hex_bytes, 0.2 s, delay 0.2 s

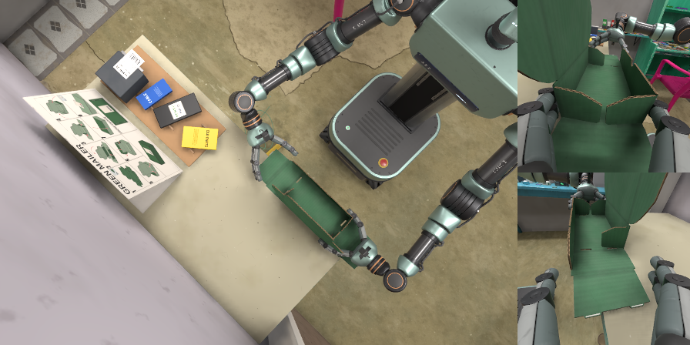R 62 1444 210, 47 41 -78, -81 -13 -57, 126, tips 0 -75 146, 12 74 147, -12 74 147. L 258 1441 0, -69 27 67, 69 -5 72, 116, tips 0 68 147, 12 -64 148, -12 -66 148. Base. Camera 2337, 0 99 13, 100 0 0

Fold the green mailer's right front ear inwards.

81F9558888008008000008008008008008008008008008007F77F67FA800800800328800800800800800800800800800800800800
